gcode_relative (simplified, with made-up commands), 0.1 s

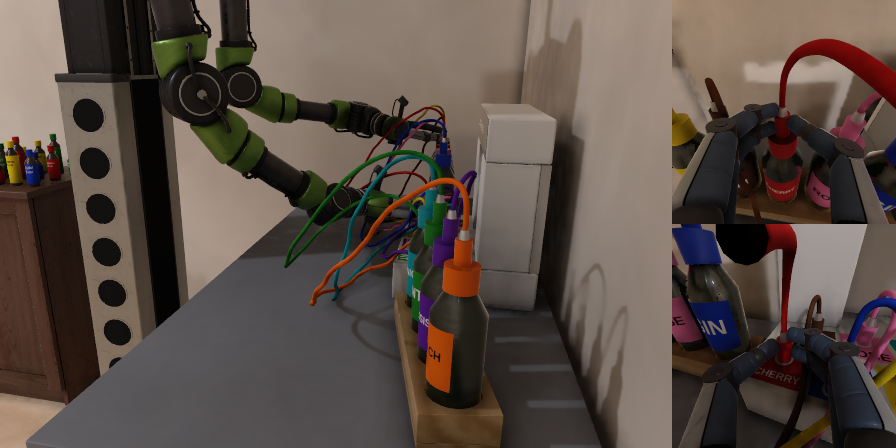R 533 79 94, 96 24 -12, 25 -97 6, 8, tips 0 -13 143, 12 11 146, -12 13 146. L 574 334 220, 98 6 -16, 4 -100 -8, 8, tips 0 11 143, 12 -13 146, -12 -14 146. Base. Camera 483 -1061 396, -13 95 -29, 99 13 0

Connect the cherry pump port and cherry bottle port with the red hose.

T1 G91 G1 X0.0 Y0.0 Z0.0 A0.0 B0.0 C0.0 S0.0
T2 G91 G1 X-0.2 Y0.5 Z0.1 A0.0 B0.0 C0.0 S0.0
